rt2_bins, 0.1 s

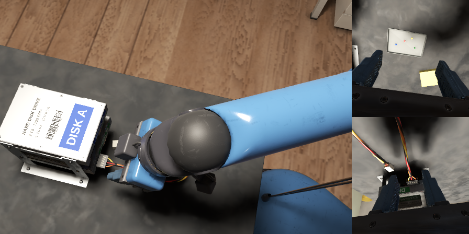R 550 -18 69, 50 0 -87, 1 100 0, 42. L 558 194 161, 0 0 -100, 0 100 0, 94. Camera 455 127 665, 4 -38 -92, -97 -22 5

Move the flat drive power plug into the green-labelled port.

0 118 127 142 128 128 128 142 128 128 128 128 128 128 0
